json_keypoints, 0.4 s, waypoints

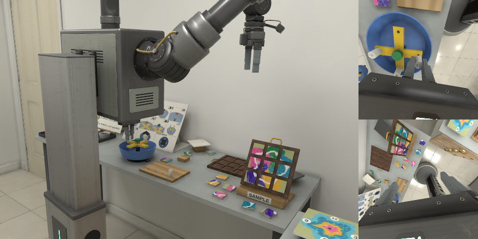R 402 -330 1338, 0 0 -100, -72 -70 0, 110. L 370 337 934, 0 0 -100, -100 1 0, 18. Base. Camera -545 -888 1415, 70 67 -24, 69 -72 2
{"right": {"points": [402.7, -330.7, 1457.6, 448.9, -285.1, 1337.6, 355.9, -375.9, 1337.7]}, "left": {"points": [370.2, 336.6, 1054.2, 351.2, 337.1, 934.3, 388.8, 336.6, 934.2]}, "base": [0.0, 0.0, 0.000]}

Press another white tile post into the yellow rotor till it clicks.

{"right": {"points": [402.6, -330.7, 1457.6, 448.8, -285.1, 1337.6, 355.8, -375.9, 1337.7]}, "left": {"points": [369.6, 337.4, 1034.0, 359.8, 337.5, 914.0, 379.8, 337.3, 914.0]}}
